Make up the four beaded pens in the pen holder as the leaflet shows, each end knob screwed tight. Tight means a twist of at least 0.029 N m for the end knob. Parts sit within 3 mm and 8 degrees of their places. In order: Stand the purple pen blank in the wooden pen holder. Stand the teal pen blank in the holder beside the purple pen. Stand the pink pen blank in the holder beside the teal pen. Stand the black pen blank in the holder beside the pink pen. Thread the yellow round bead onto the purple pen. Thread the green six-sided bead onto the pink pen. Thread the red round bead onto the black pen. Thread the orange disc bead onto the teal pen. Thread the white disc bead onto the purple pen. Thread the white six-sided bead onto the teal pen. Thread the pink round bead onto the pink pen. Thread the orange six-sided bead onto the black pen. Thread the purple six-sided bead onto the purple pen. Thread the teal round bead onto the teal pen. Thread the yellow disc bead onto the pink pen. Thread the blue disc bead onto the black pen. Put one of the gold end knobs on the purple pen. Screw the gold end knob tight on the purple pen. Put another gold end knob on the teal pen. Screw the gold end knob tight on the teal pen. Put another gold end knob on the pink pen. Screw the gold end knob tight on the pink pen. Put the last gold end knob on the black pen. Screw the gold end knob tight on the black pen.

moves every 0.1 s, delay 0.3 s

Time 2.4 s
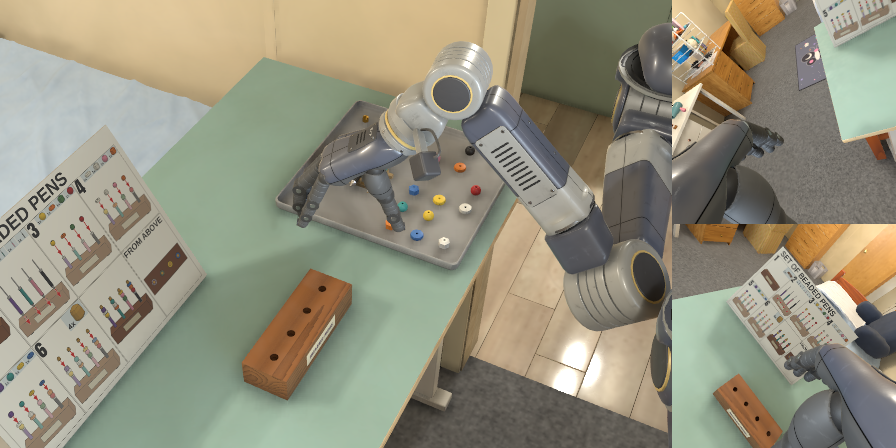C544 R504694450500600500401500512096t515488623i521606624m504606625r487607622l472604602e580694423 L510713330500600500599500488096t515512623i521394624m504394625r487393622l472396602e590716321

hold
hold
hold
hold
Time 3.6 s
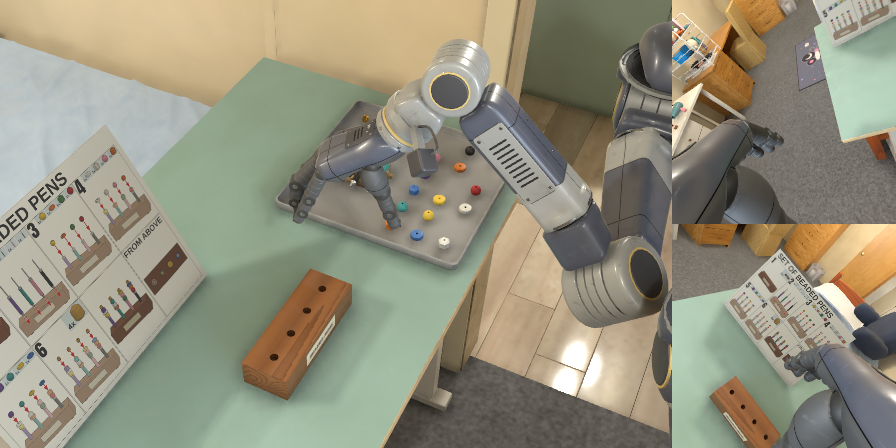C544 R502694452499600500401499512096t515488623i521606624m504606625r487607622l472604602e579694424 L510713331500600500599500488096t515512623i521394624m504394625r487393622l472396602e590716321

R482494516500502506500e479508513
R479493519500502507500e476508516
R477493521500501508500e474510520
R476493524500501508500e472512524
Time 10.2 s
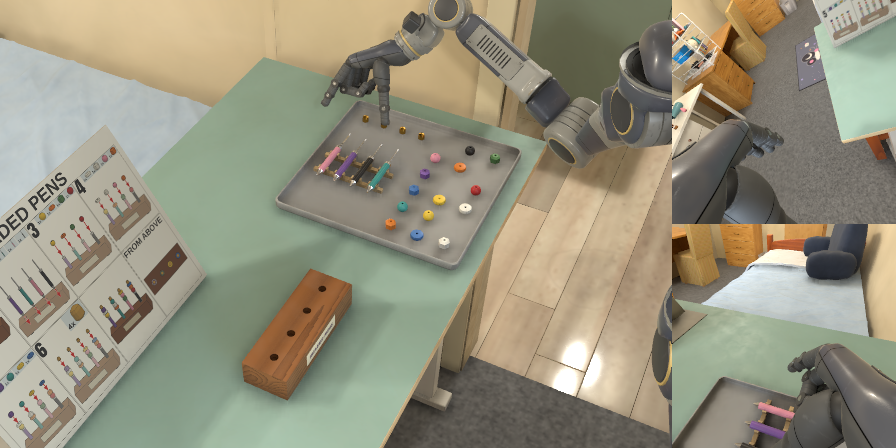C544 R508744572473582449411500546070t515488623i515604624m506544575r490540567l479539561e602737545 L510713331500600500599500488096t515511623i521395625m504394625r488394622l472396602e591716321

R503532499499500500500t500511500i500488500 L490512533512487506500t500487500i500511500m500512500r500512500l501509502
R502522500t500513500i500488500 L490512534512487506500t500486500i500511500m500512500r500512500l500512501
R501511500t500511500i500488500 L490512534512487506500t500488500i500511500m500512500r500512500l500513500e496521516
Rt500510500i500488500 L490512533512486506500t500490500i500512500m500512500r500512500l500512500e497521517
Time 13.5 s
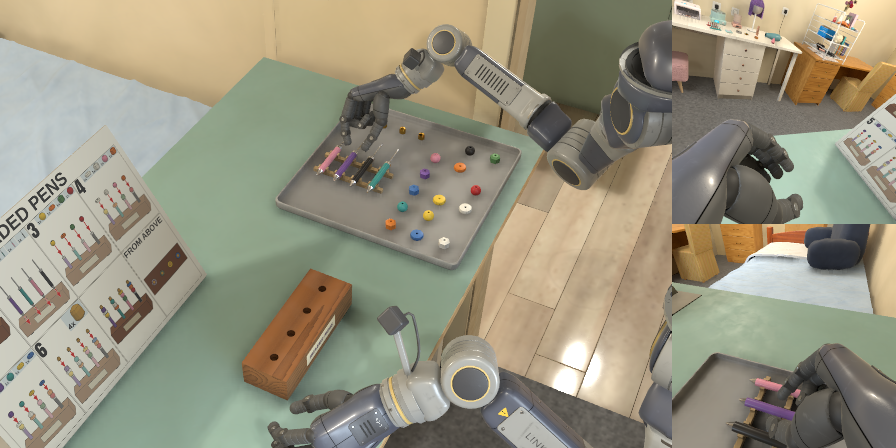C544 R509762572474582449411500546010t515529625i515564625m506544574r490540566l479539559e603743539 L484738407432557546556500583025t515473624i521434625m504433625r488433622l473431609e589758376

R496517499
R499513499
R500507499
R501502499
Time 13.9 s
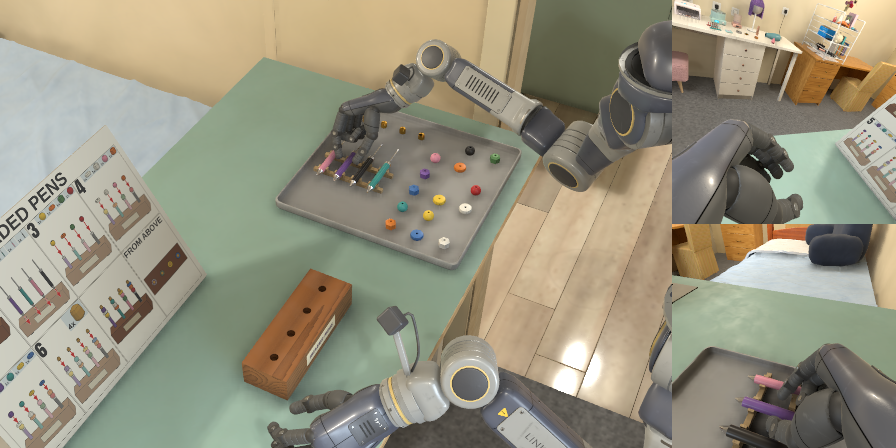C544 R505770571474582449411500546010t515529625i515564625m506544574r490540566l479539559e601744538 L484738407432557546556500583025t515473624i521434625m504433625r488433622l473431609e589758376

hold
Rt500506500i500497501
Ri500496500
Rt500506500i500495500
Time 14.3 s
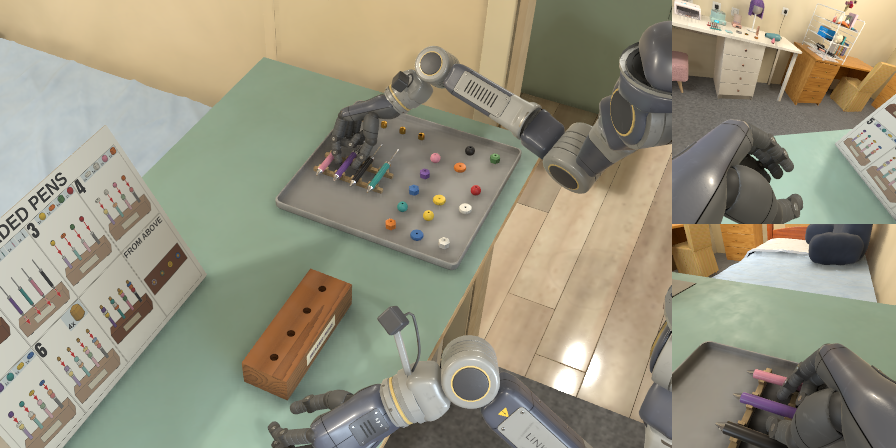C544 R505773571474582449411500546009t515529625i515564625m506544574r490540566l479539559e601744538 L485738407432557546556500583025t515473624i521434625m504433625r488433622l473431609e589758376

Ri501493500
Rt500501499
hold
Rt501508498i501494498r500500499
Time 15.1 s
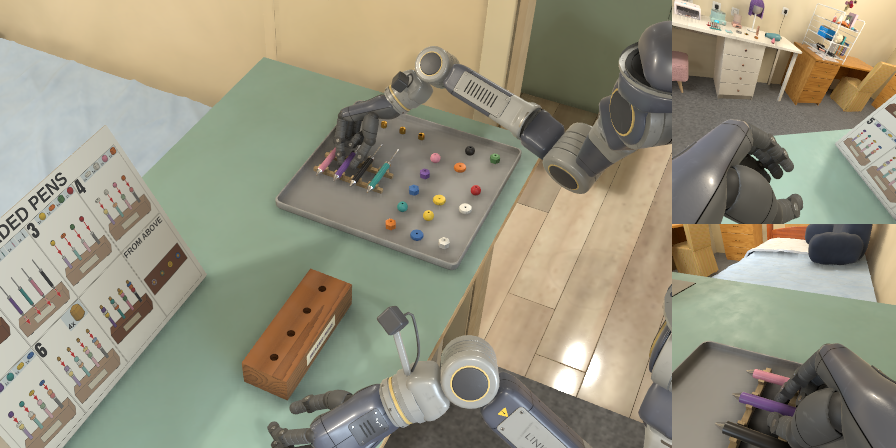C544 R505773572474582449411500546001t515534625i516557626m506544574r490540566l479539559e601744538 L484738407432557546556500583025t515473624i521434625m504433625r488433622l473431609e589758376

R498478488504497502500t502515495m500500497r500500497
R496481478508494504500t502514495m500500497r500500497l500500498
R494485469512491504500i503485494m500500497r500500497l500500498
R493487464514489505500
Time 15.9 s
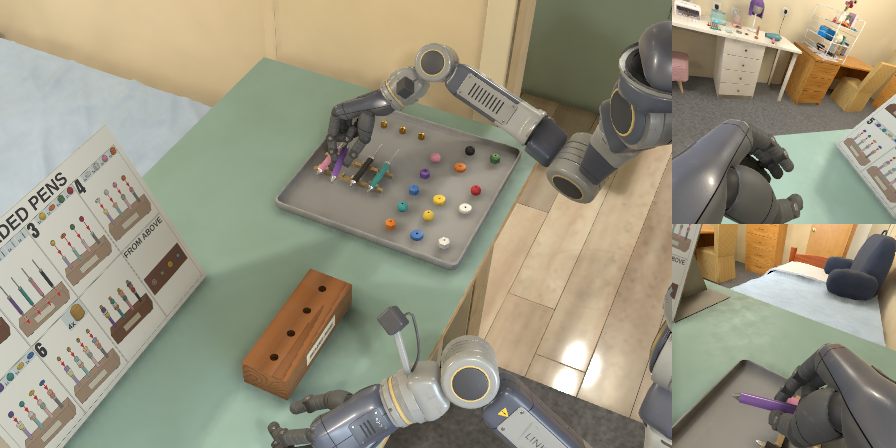C544 R502761558474589462406486531000t515536624i517557625m506544567r490540559l479540553e602747534 L484738407432557546556500583025t515473624i521434625m504433625r488433622l473431609e589758376

R493488462514488506500t503515495m500501498r500501499l500501499
R493489463514488506500
R493489463513489505500e497500499
R493489463513489505500r499502499e496499501
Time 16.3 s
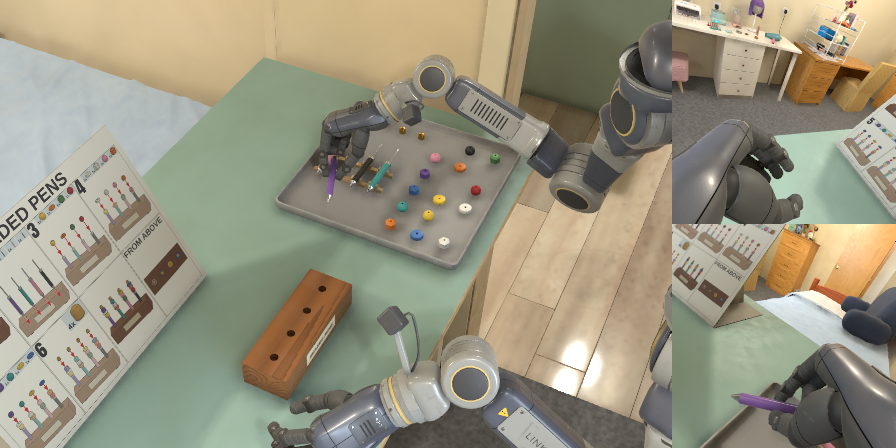C544 R498755542472593477404474510000t515536624i517557625m506544564r490541557l478541551e603749530 L484738407432557546556500583025t515473624i521434625m504433625r488433622l473431609e590758376

R493489463514489506500e494499501
R493489462514488506500
R493490463514488506500
R493492463514489506500
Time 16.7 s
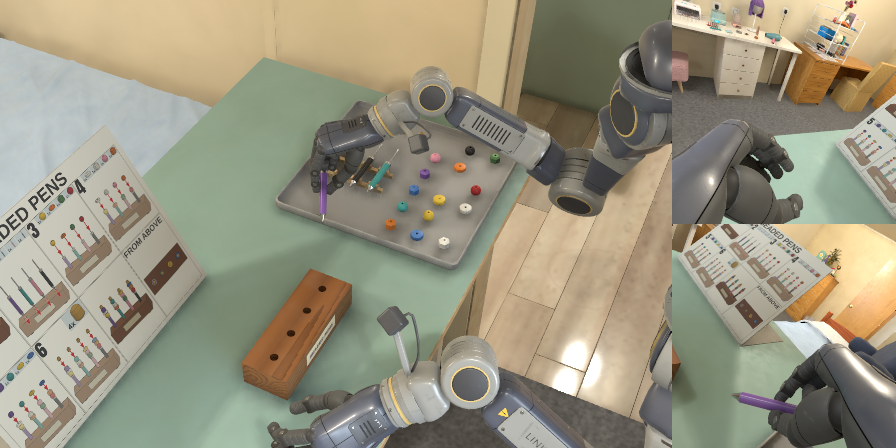C544 R494750527467594492407467487000t515536624i517557625m506545563r490542556l478541551e602750529 L484738407432557546556500583025t515473624i521434625m504433625r488433622l473431609e590758376

R493494463514489506500
R493495463513489506500
R494497462513489506500
R494498462514489506500e484494504
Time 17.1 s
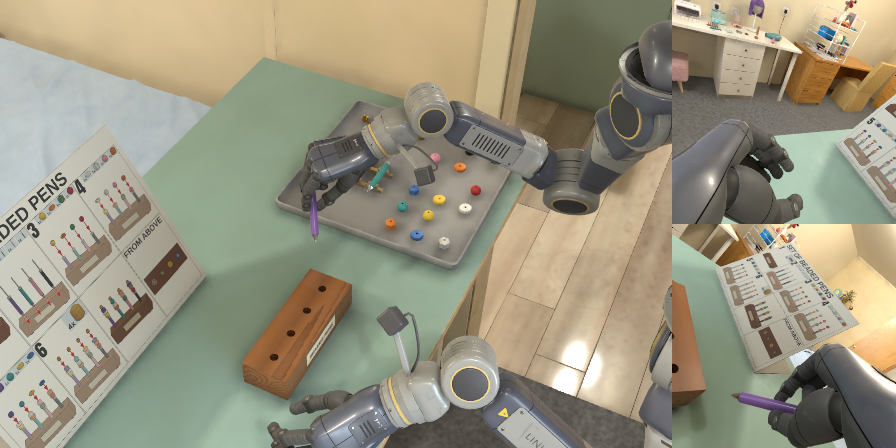C544 R491746513461592504413464467000t515536624i517557625m506545563r490543556l478541551e598750529 L484738407432557546556500583025t515473624i521434625m504433625r488433622l473431609e590758376

R493500462514489505500
R493502462514488505500
R493503462514488506500
R494502463514489506500
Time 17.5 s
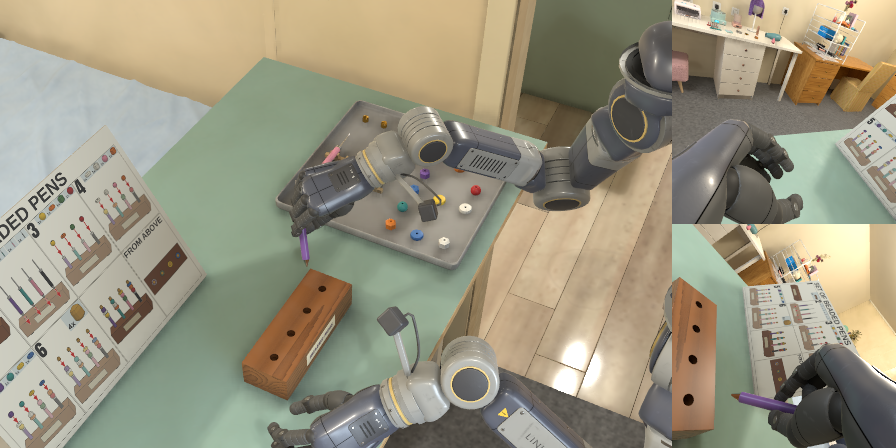C544 R487744497452586516423467445000t515536624i517557625m506545563r490543556l478541551e593748529 L484738407432557546556500583025t515473624i521434625m504433625r488433622l473431609e590758376

R494502462513489506500
R493502462513489506500
R493502463514488506500
R494502463514488506500
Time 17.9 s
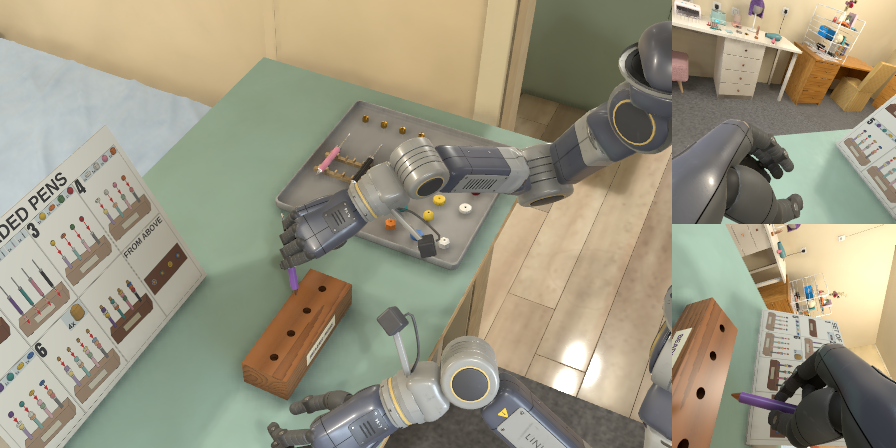C544 R483745481442578524437475427000t515536624i517557625m506545563r490543556l478541551e584746529 L484738407432557546556500583025t515473624i521434625m504433625r488433622l473431609e589758376

R494503463513489506500e471485495
R494503465513490505500e472484493
R495502473510492504500t504515495
R497501482507494503500
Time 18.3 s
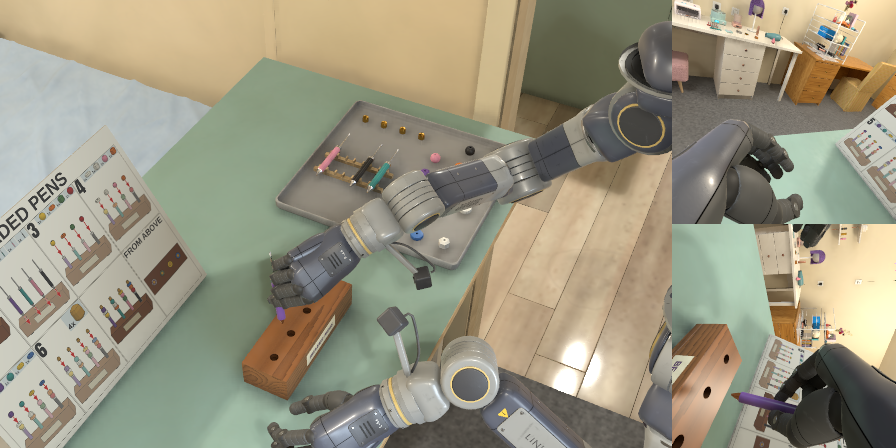C544 R478745463430565529454489412000t515536624i517557625m506545563r490543556l478541551e573742527 L484738407432557546556500583025t515473624i521434625m504433625r488433622l473431609e589758376

R500501491503496502500 L502501500
hold
R501500500500500500500
R501500500
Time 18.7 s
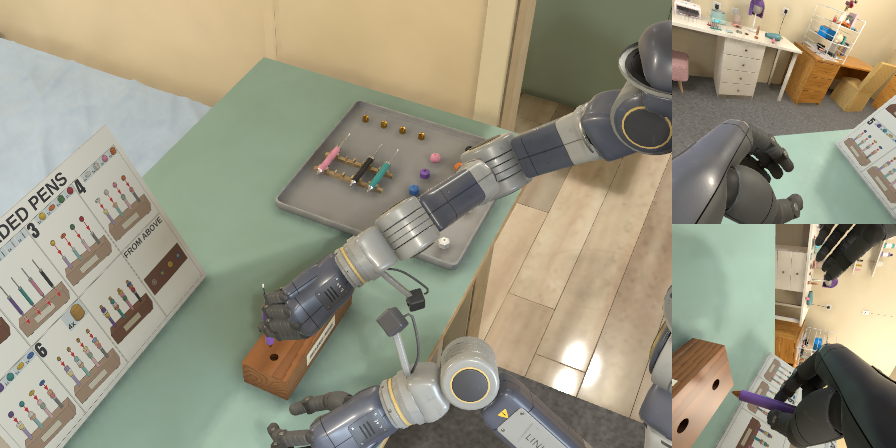C544 R476745453424558530464500407000t516536625i517557625m506545563r490543556l478541551e564737524 L484738407432557546556500583025t515473624i521434625m504433625r488433622l473431609e590758376

hold
hold
hold
R502501501
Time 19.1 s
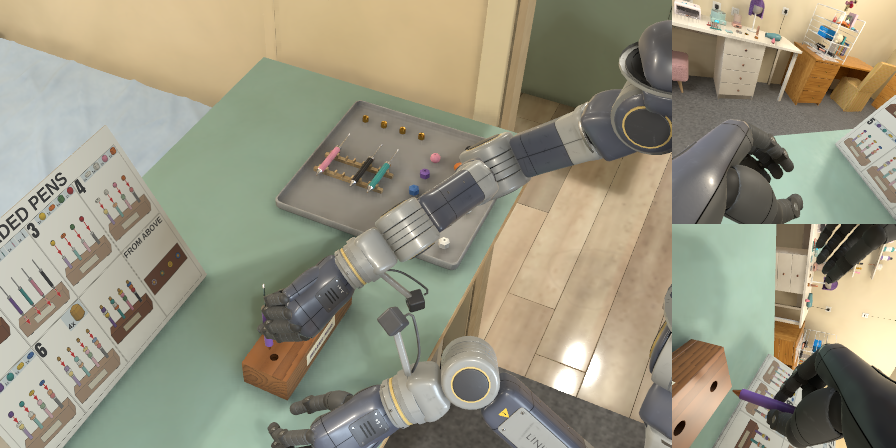C544 R476745452423557529465500406000t517536625i517557625m506545563r490543556l478541551e564737524 L484738407432557546556500583025t515473624i521434625m504433625r488433622l473431609e590758376

hold
R501501501
hold
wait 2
R504508500502500499500
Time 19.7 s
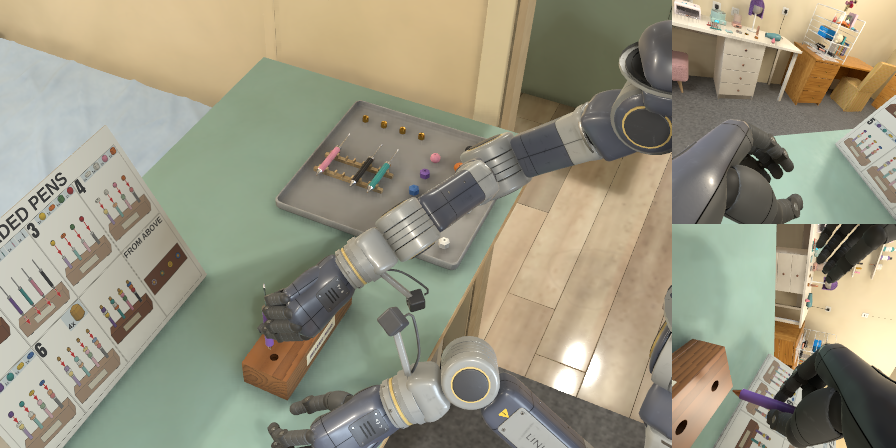C544 R476745452423557529465500406000t517536625i517557625m506545563r490543556l478541551e564737524 L484738407432557546556500583025t515473624i521434625m504433625r488433622l473431609e590758376

R506515499504500498500
R505517499
R503515500501500500500
R502516500
R501517500t501515495
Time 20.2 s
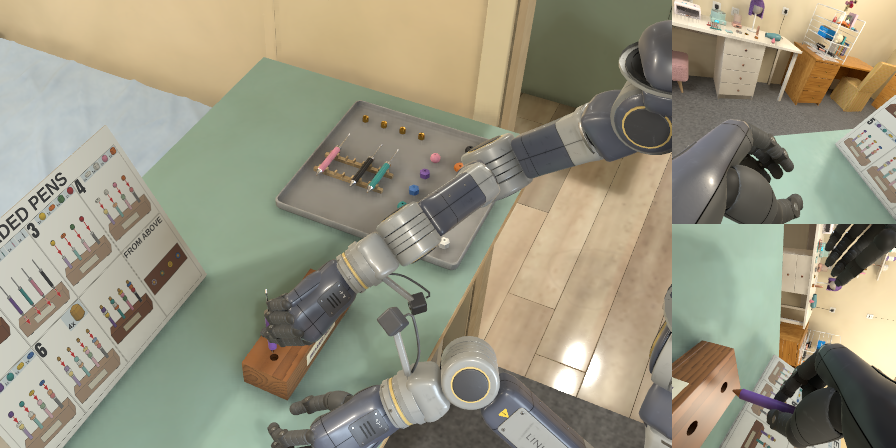C544 R477749452424558531465503406000t517536625i517557625m506545563r490543556l478541551e564737523 L484738407432557546556500583025t515473624i521434625m504433625r488433622l473431609e590758376

R501517500
R501516500
R501511500
hold
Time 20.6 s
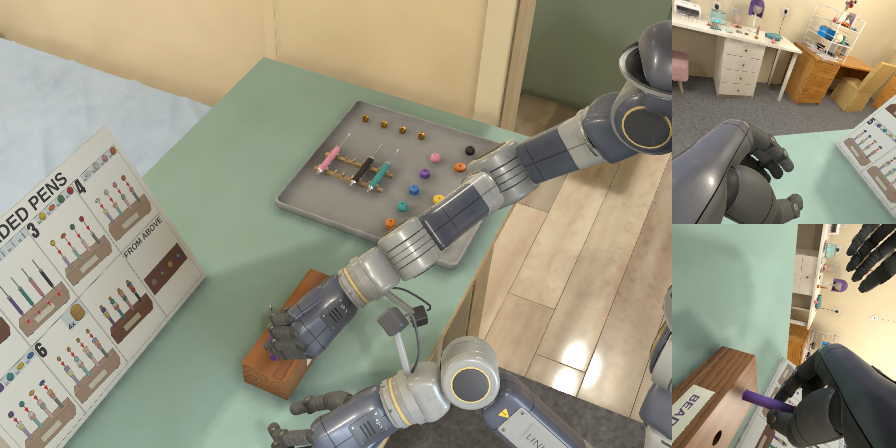C544 R477755452424557531465504406000t517536625i517557625m506545563r490543556l478541551e568740522 L484738407432557546556500583025t515473624i521434625m504433625r488433622l473431609e590758376

hold
hold
Rt501508498i501493498
Rt499500500i500499500
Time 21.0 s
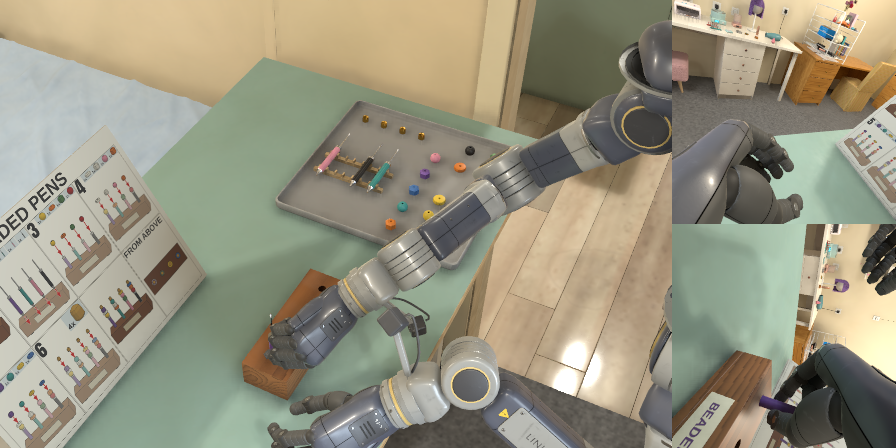C544 R477760452424557531465504407000t516536625i517557625m506545563r490543556l478541551e570742522 L484738407432557546556500583025t515473624i521434625m504433625r488433622l473431609e590758376

Rt500498500i500501500
Rt500497500i500502500
Rt501497499i500504499
Rt500495500i499506500m500500502r500499502l500499502
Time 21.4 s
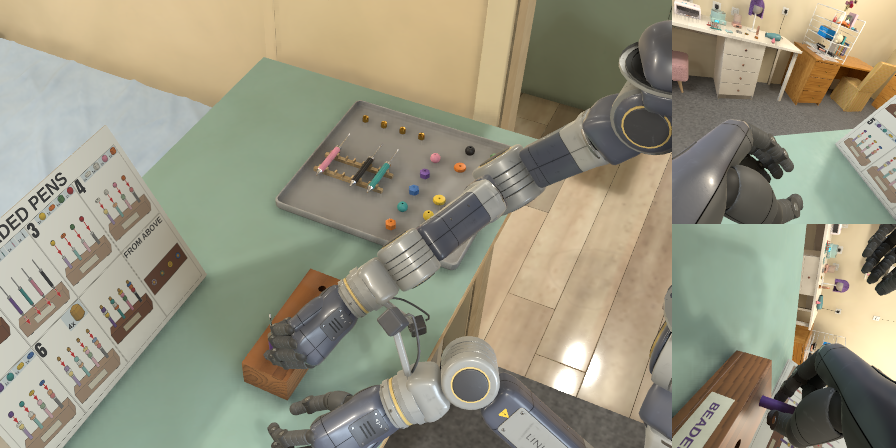C544 R477760452424557531465504406002t516535625i517558626m506545563r490543556l478541551e570742522 L484738407432557546556500583025t515473624i521434625m504433625r488433622l473431609e590758376

Rt499496500m500499506r501497503l501497503
Rm500499504r500499505l501498505
R506497499i499500500m500499507r500499503
R513491496t499500500r500501505l500500503
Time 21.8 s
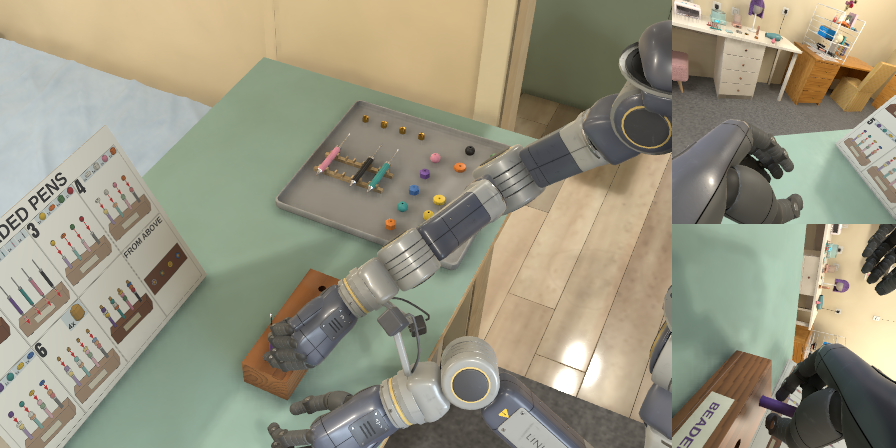C544 R477760452424557531465504406007t517531624i517562625m506545563r490543556l478541551e569742522 L484738407432557546556500583025t515473624i521434625m504433625r488433622l473431609e590758376

R521486495499501500500m500500505r500499505
R527482499497503499500l500500502e506504501
R526484509493506497500m500500502r500500502
R518491523489509496500r500500501l501500502
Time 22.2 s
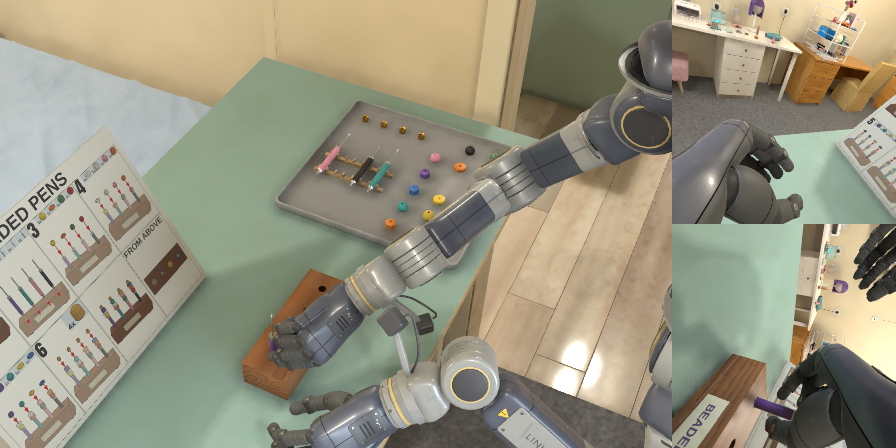C544 R481757451424557531465504406010t515529625i515564626m506544571r490541562l478539557e570742522 L484738407432557546556500583025t515473624i521434625m504433625r488433622l473431609e590758376

R511496532487511495500
R509497535487511495500
R509498534487511495500l500500501
R510498534487511495500
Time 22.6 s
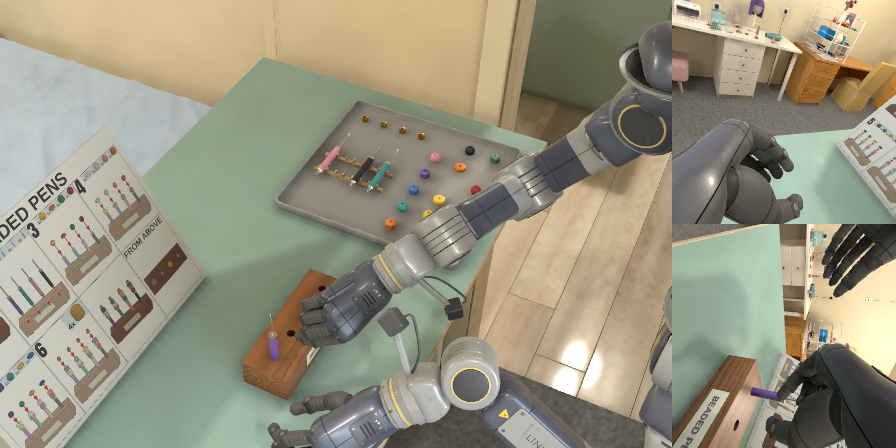C544 R489752455429563531457496410010t515529625i515564626m506544574r490541565l478539558e577746523 L485738407432557546556500583025t515473624i521434625m504433625r488433622l473431609e590758376

R510497534487511495500
R510497535487511495500e522505499
R509498535486512495500e520504499
R509499534486512495500e518504497
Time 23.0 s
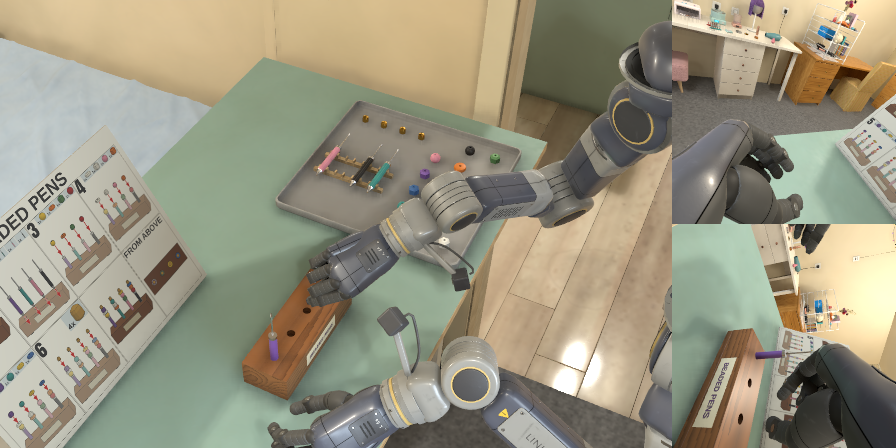C544 R494751470439574528442482420010t515529625i515564626m506544574r490540566l479539559e591751523 L484738407432557546556500583025t515473624i521434625m504433625r488433622l473431609e590758376

R510498534487511495500e516503495
R511498535487511494500
R510499535487511495500
R510501535487511495500
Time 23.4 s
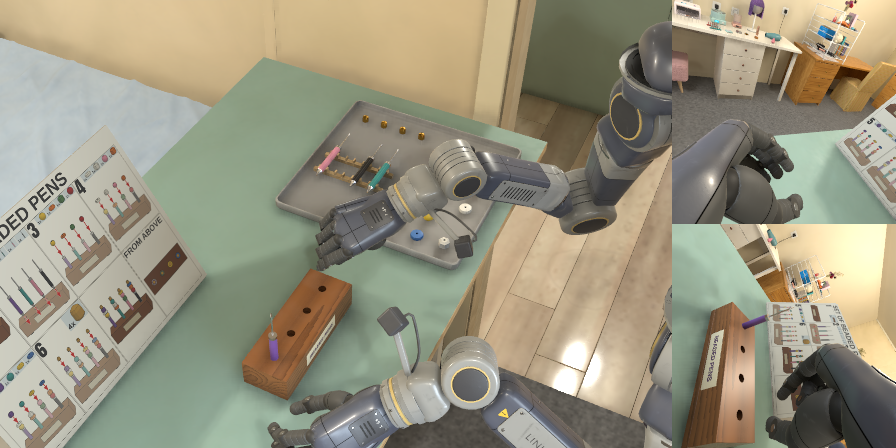C544 R498750485449583521428471437010t515529625i515564626m506544574r490540566l479539560e601754521 L484738407432557546556500583025t515473624i521434625m504433625r488433622l473431609e589758376

R510502535487511495500
R510503534486511494500
R510505534486511494500
R510506534487511495500
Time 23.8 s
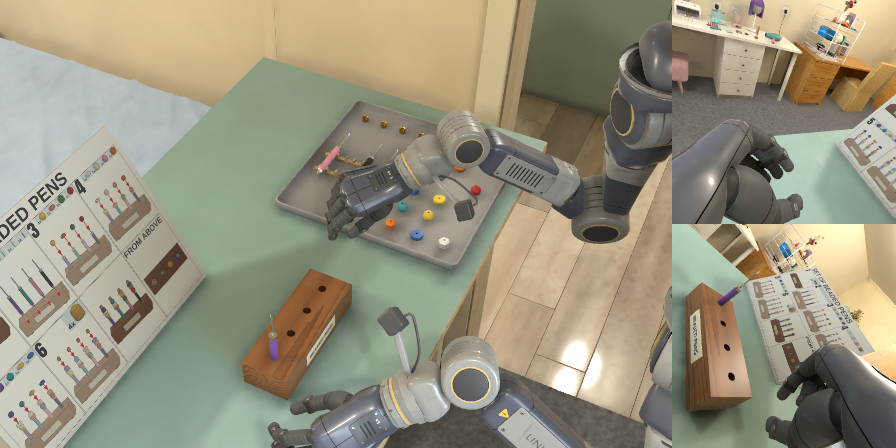C544 R503749502459591509416466458010t515529625i515564626m506544574r490540566l479539560e608755518 L485738407432557546556500583025t515473624i521434625m504433625r488433622l473431609e590758376

R510508534487511495500
R510509534487511495500e505498505
R510510534487511495500e505497507
R510511534487511495500e504497507
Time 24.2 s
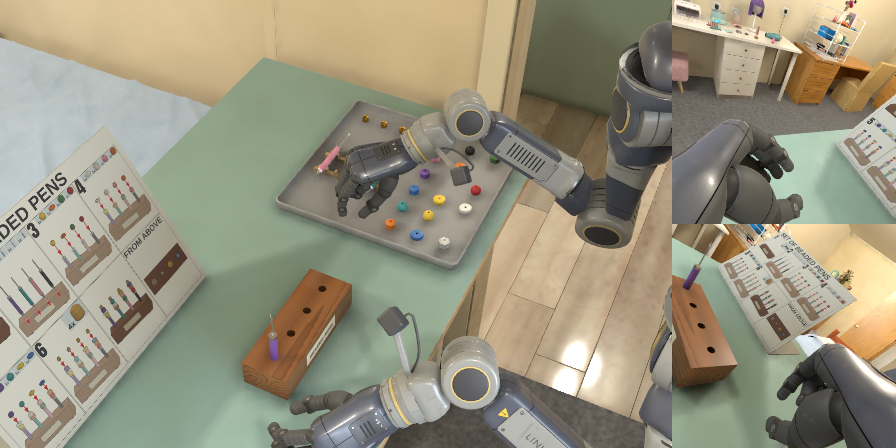C544 R507751516466594496408466480010t515529625i515564626m506544574r490540566l479539560e611756516 L484738407432557546556500583025t515473624i521434625m504433625r488433622l473431609e590758376

R510511534487511495500
R510510534487511495500
R510510533486511495500
R510511533486511495500
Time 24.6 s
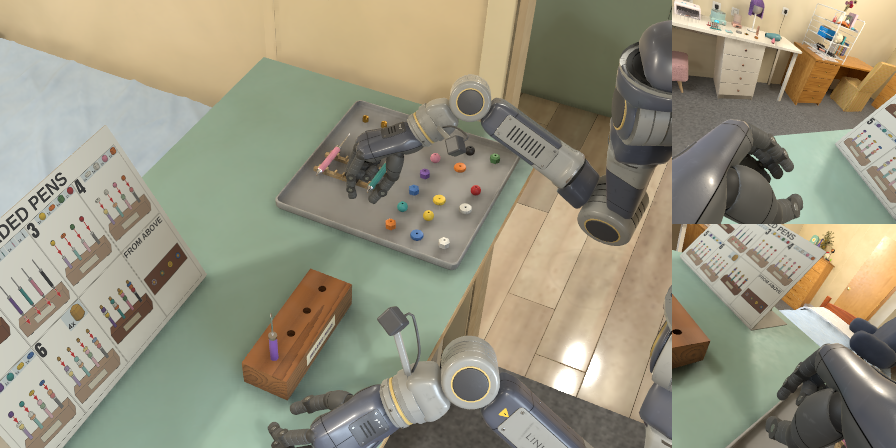C544 R512756531472594481404472502010t515529625i515564626m506544574r490540566l479539560e613755517 L484738407432557546556500583025t515473624i521434625m504433625r488433622l473431609e590758376

R510511533487511495500
R511511534487511495500
R511511533487511495500e502492516
R510510532487511495500e502492517
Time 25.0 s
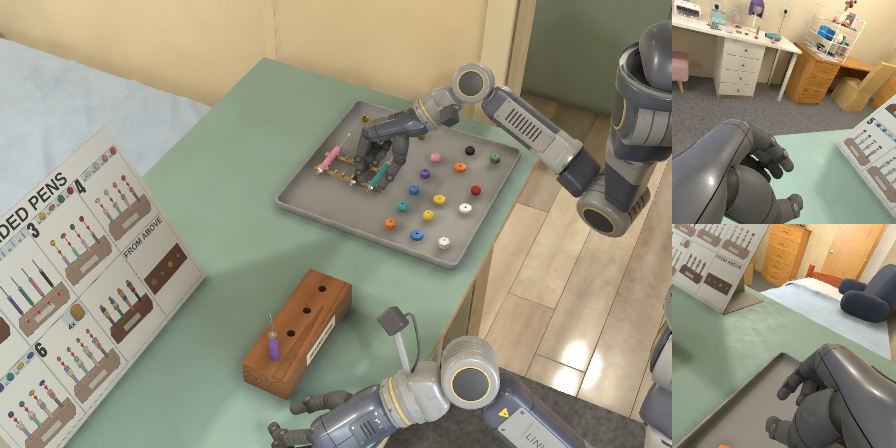C544 R516760545474590466405482524010t515529625i515564626m506544574r490540566l479539560e614754521 L484738407432557546556500583025t515473624i521434625m504433625r488433622l473431609e590758376

R509509528489510495500e500493515
R507507521492507497500e499494511
R504504512496504498500
R502502504499502499500
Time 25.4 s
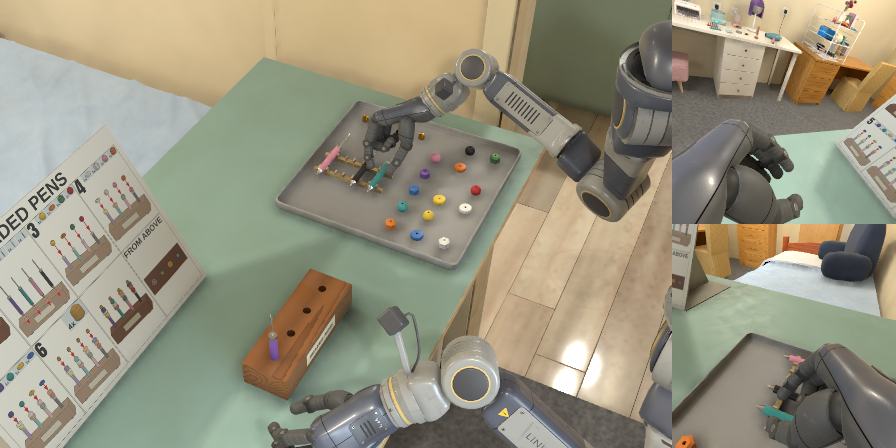C544 R520764559474584453409495541010t515529625i515564626m506544574r490540566l479539560e614751527 L485738407432557546556500583025t515473624i521434625m504433625r488433622l473431609e590758376

hold
hold
hold
hold
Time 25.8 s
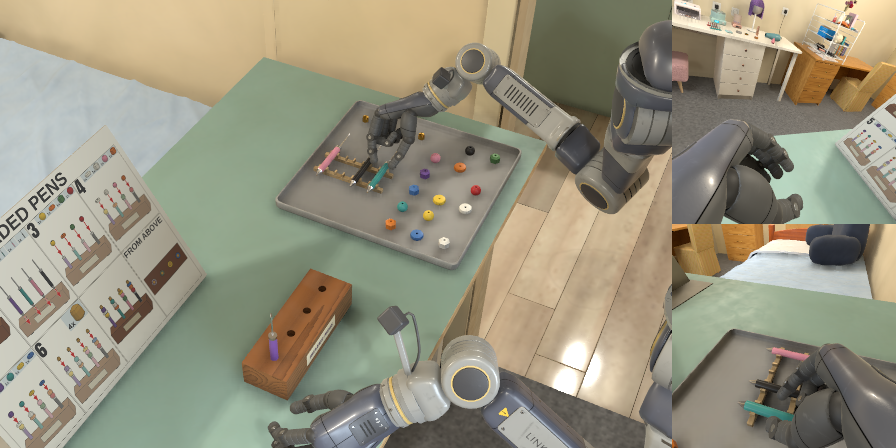C544 R521765563473582449411500546010t515529625i515564626m506544574r490540566l479539560e614749530 L484738407432557546556500583025t515473624i521434625m504433625r488433622l473431609e590758376

hold
R501500498
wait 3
R499508500
R497516501
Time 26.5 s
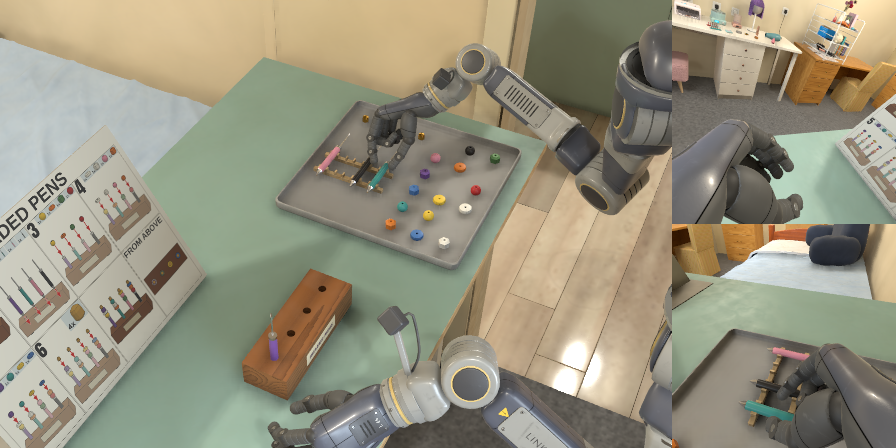C544 R521765563474582449411500546010t515529625i515564626m506544574r490540566l479539560e614749530 L484738407432557546556500583025t515473624i521434625m504433625r488433622l473431609e590758376

R498517500
R499514499
R501509499
hold
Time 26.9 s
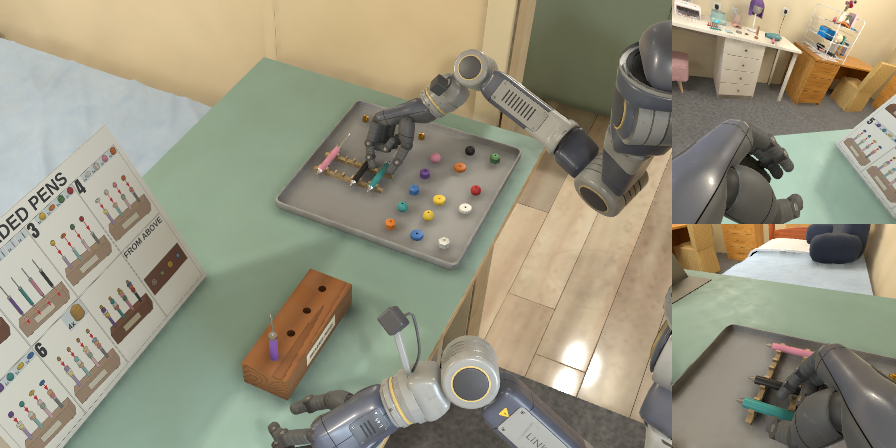C544 R521769563474582449411500546010t515529625i515564626m506544574r490540566l479539560e614750529 L485738407432557546556500583025t515473624i521434625m504433625r488433622l473431609e590758376

R501500500
Rt500505500i500495500
Rt500506500i500494500
Rt500506500i501494500
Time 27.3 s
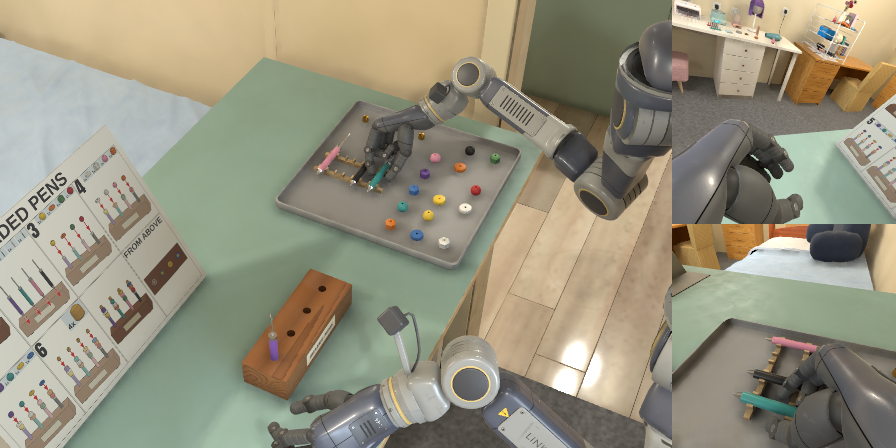C544 R520773563474582449411500546010t515529625i515564626m506544574r490540566l479539560e613750528 L485738407432557546556500583025t515473624i521434625m504433625r488433622l473431609e590758376

Rt500506500i501494500
Rt500501500
Rt501506498i501494498l500500499
Rt501511496i502489495m500500497r500500497l500500498
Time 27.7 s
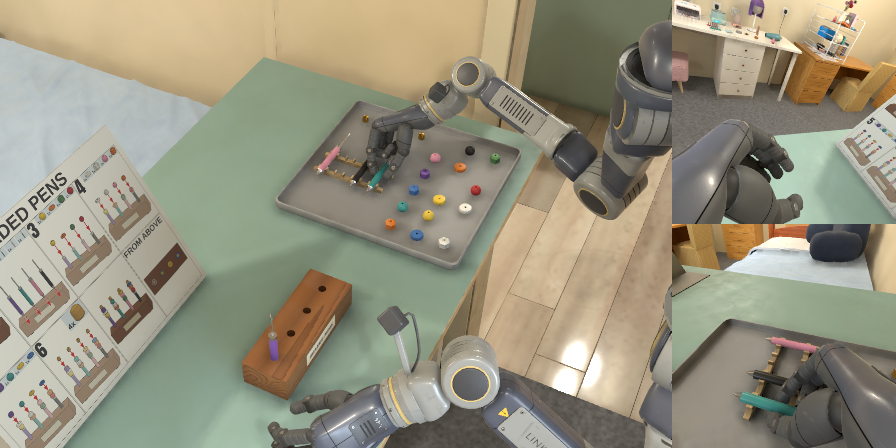C544 R520773564474582449411500546002t515534625i516559626m506544574r490540566l479539560e613750528 L484738407432557546556500583025t515473624i521434625m504433625r488433622l473431609e590758376

Rt501516494i502486494l501500497
R501499499m500500497r500500497
R501490499t501515495i502486495m500500497r500500497l501501497
R500480497m500500497r500500497
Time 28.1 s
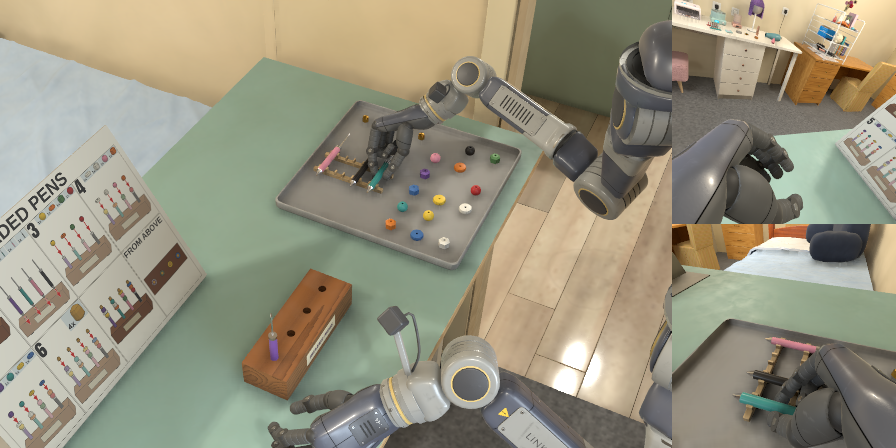C544 R520772564474582449411500546001t515535625i516557626m506544573r490540565l478539559e613750528 L484738407432557546556500583025t515473624i521434625m504433625r488433622l473431609e590758376

R497478490504497502500m500500497l500500498
R495482481508493504500t502514495m500500497r500500497l500500498
R492486474511490505500e502502496
R491488470513489505500m500500497r500501497l500501498
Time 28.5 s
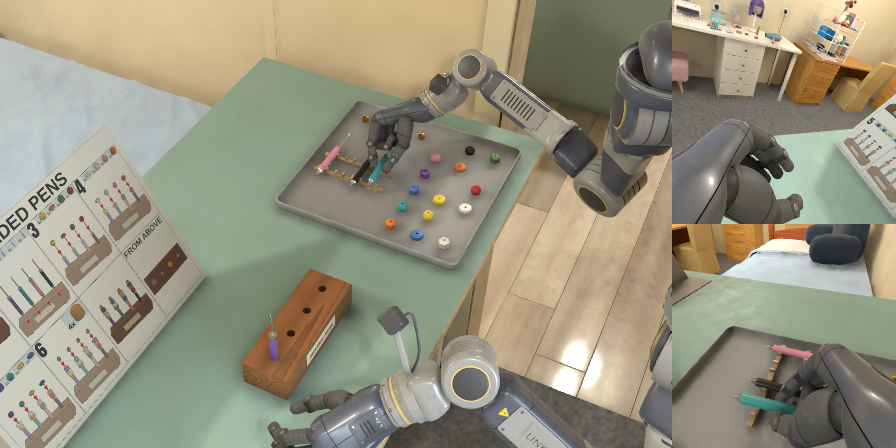C544 R520768563473582449411500547000t515536624i516557625m507544569r490540561l479540555e613750529 L484738407432557546556500583025t515473624i521434625m504433625r488433622l473431609e590758376

R491489468514489505500
R490489467514489506500m500500497l500501498
R490490468514489506500m500501498r499501499
R490490468514488506500
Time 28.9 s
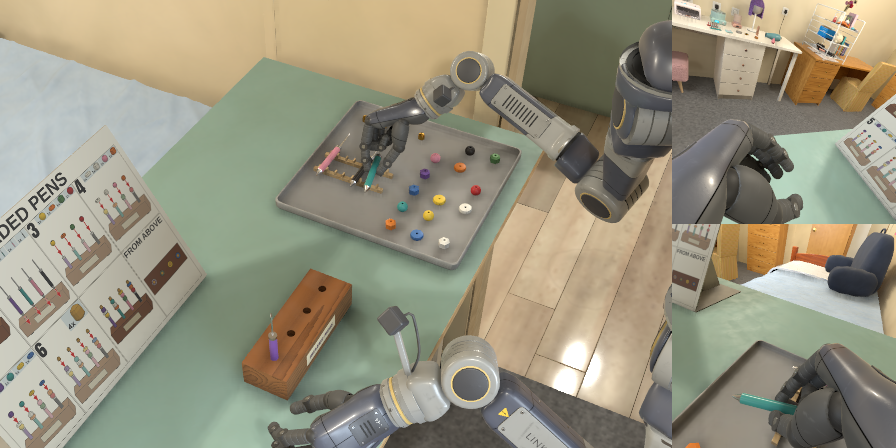C544 R516761552474588461406486531000t515536624i516557626m507544566r490541558l479540553e614751527 L484738407432557546556500583025t515473624i521434625m504433625r488433622l473431609e590758376

R491490468514488505500
R491490468513489505500m500500499r500501499l500501499e498501499
R491490469513489506500e498500501
R491490468514488506500
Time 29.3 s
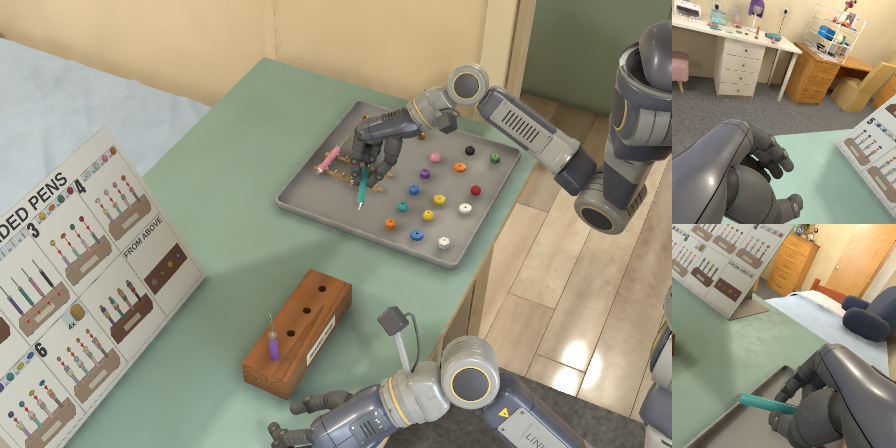C544 R512757540472593475404475513000t515536624i516557626m507545563r490542557l478541551e613753522 L484738407432557546556500583025t515473624i521434625m504433625r488433622l473431609e590758376

R491490468514489506500
R491490469514489506500
R491491468514489506500
R491493468514489506500
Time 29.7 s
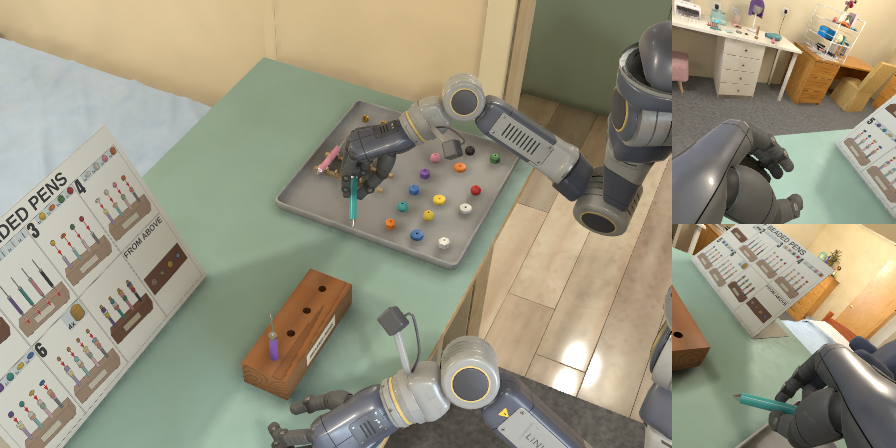C544 R507752527468594489406467490000t515536624i516557626m507545563r490542556l478542550e611754521 L485738407432557546556500583025t515473624i521434625m504433625r488433622l473431609e590758376

R491494469514488506500
R491495469513488505500e489494512
R491496468513489506500e488494512
R491497468514489506500e486495509
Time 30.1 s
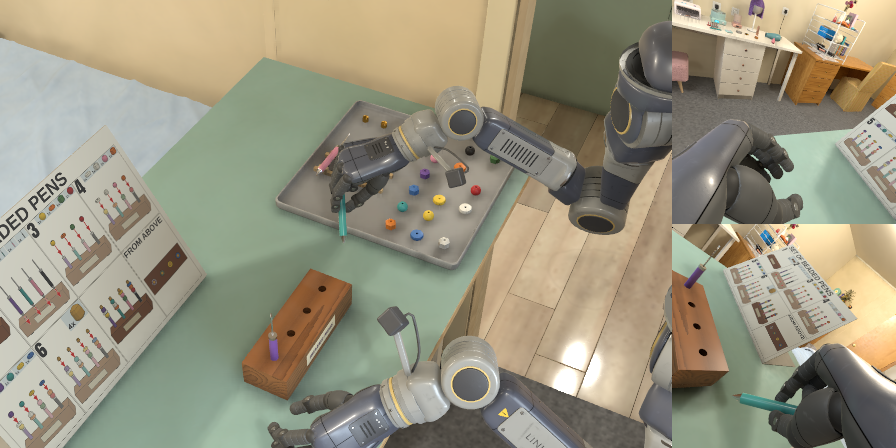C544 R502748512460591505414464464000t515536624i516557626m507545563r490542556l478542550e609754522 L484738407432557546556500583025t515473624i521434625m504433625r488433622l473431609e589758376

R491499468514489506500e484495507
R491500467514489506500
R492502468514489506500
R491502468513488506500
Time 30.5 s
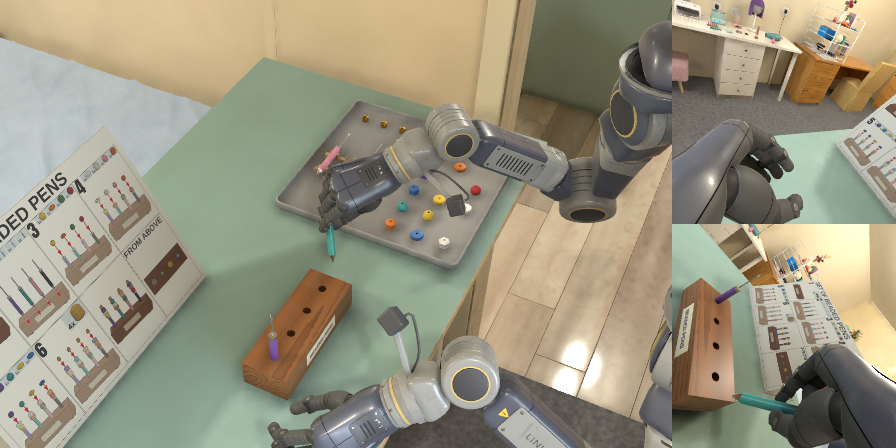C544 R497746501452586515423467445000t515536624i516557626m507545563r490542556l478542550e604752526 L484738407432557546556500583025t515473624i521434625m504433625r488433622l473431609e589758376

R491502468513488506500
R491502468514489506500
R492503469514489506500
R492502468514489506500
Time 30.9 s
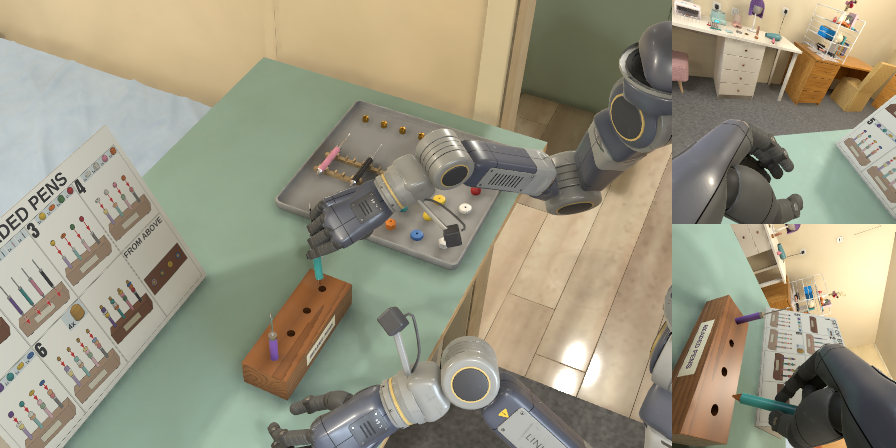C544 R492746485440577524439476425000t515536624i516557626m507545563r490542556l478542550e596750528 L484738407432557546556500583025t515473624i521434625m504433625r488433622l473431609e590758376

R491502469514489505500t503514496r500501500
R491502471513489505500
R493502477510491505500
R497502484506494503500e484491501
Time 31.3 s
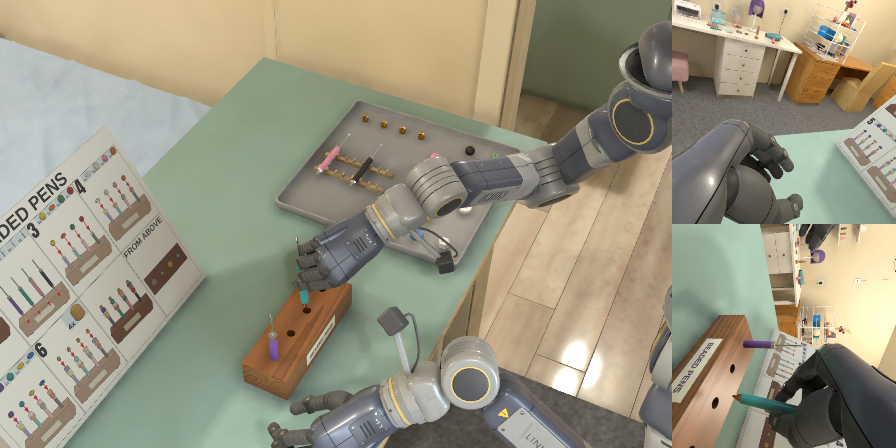C544 R488746474431567528452487413000t515536624i516557626m507545563r490542556l478542550e586746529 L484738407432557546556500583025t515473624i521434625m504433625r488433622l473431609e590758376

R499501492503497502500
hold
hold
hold
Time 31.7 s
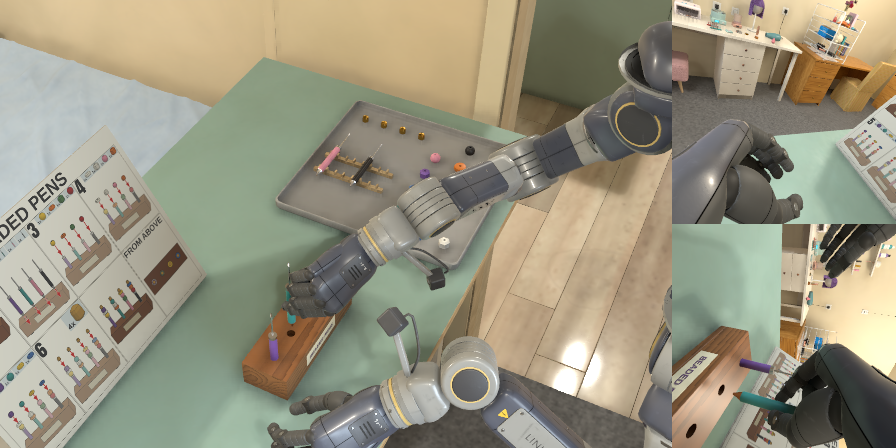C544 R484746463424558529464499407000t516536624i516557626m507545563r490543556l478542550e577742529 L484738407432557546556500583025t515473624i521434625m504433625r488433622l473431609e590758376

hold
hold
R502501501
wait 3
R500507501
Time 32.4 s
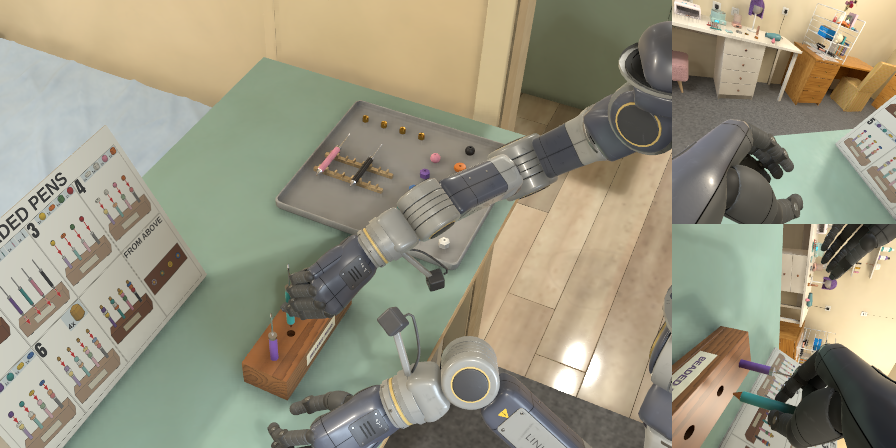C544 R483746463423557528465499406000t516536624i516557626m507545563r490543556l478542550e576742529 L484738407432557546556500583025t515473624i521434625m504433625r488433622l473431609e590758376

R499514501
R499516500
R500515500
R501515500
